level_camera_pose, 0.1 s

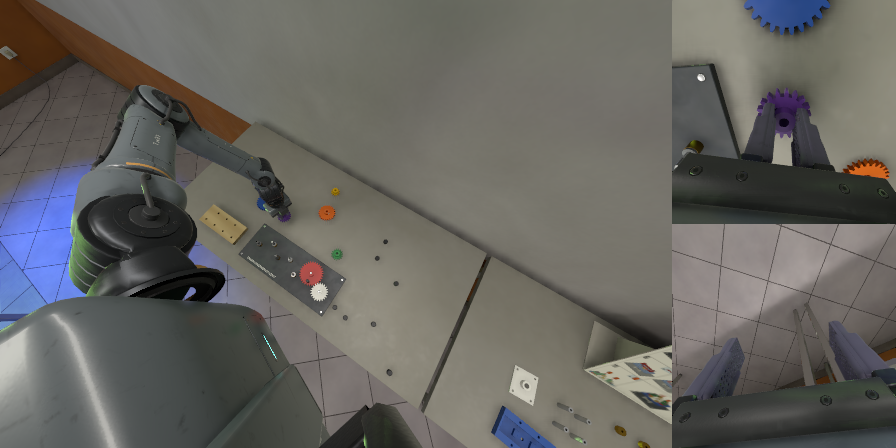R 145 834 -495, 0 100 0, -59 0 81, 94. L -227 886 388, 0 100 0, 75 0 66, 22. Base. Head 54 69. Camera 929, 0 93 36, 100 0 0
R536708126500600500441500581094 L443722347500600500575500566022 B500500500 E500500

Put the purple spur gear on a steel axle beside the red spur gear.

L444712342500600500568500573000 E499500
